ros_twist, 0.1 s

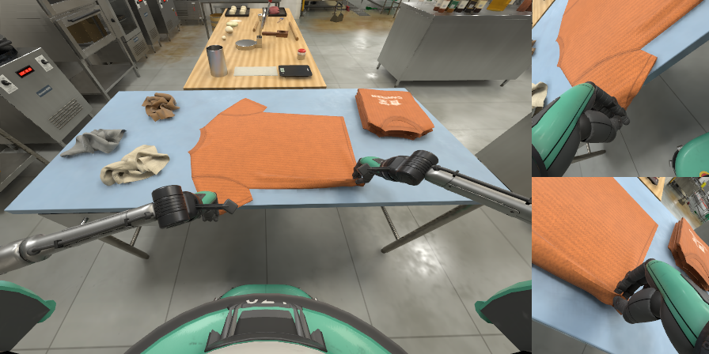R 476 -322 838, 0 0 -100, 100 2 0, 0, tips 16 47 121, 20 60 126, 4 57 125, -12 53 122, -27 55 109. L 334 156 839, -18 -1 -98, -98 -1 18, 0, tips 14 -59 116, 21 -50 123, 3 -51 123, -12 -50 122, -28 -52 109. Base. Head 0 48. Camera 112 0 1337, 61 0 -79, 0 -100 0

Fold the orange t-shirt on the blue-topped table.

right_twist: {linear: {x: -0.072, y: -0.004, z: -0.003}, angular: {x: 0.00, y: 0.00, z: 0.00}}
right_gripper: {position: 0.000}
right_thumb: {thumb_x: 0.000, thumb_y: 0.000, thumb_z: 0.000}
right_index: {index_x: 0.000, index_y: 0.000, index_z: 0.000}
right_middle: {middle_x: 0.000, middle_y: 0.000, middle_z: 0.000}
right_ring: {ring_x: 0.000, ring_y: 0.000, ring_z: 0.000}
right_little: {little_x: 0.000, little_y: 0.000, little_z: 0.000}
left_twist: {linear: {x: -0.072, y: 0.003, z: 0.006}, angular: {x: 0.00, y: 0.00, z: 0.00}}
left_gripper: {position: 0.000}
left_thumb: {thumb_x: 0.000, thumb_y: 0.000, thumb_z: 0.000}
left_index: {index_x: 0.000, index_y: 0.000, index_z: 0.000}
left_middle: {middle_x: 0.003, middle_y: 0.011, middle_z: 0.000}
left_ring: {ring_x: 0.000, ring_y: 0.000, ring_z: 0.000}
left_little: {little_x: 0.000, little_y: 0.000, little_z: 0.000}
cmd_vel: {linear: {x: 0.000, y: 0.000}, angular: {z: 0.00}}
head: {pan: 0.00, tilt: 0.00}
